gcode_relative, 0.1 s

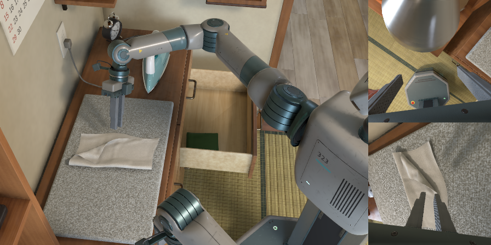R 382 -687 895, 37 31 -87, -82 -32 -47, 20. L 559 -110 1048, 0 0 -100, 0 -100 0, 128. Camera 803 185 2029, -41 -49 -77, -78 63 2

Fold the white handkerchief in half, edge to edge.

T1 G91 G1 X1.5 Y0.8 Z1.5 A-0.3 B1.8 C-3.5 S19.8
